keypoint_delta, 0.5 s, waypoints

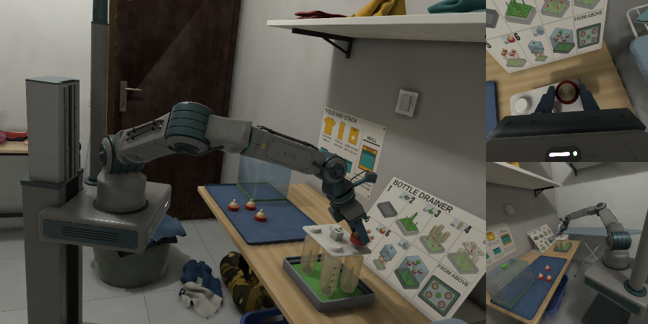R 371 436 915, 56 82 12, 19 1 -98, 45. Base. Camera 625, 4 29 96, 99 -12 0

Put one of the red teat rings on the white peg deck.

R501516500501499491498499510 B500500500
